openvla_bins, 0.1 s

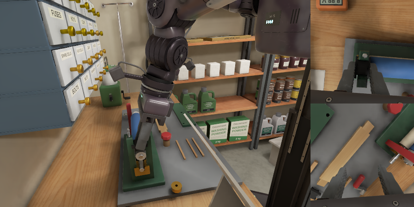R 21 -27 678, -25 93 25, -55 8 -83, 53. L -34 86 403, -27 91 32, -15 -37 92, 24. Base. Camera 371, -7 -92 -38

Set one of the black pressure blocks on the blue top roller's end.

127 127 145 134 116 125 77 133 120 125 128 128 128 85 128 128 128
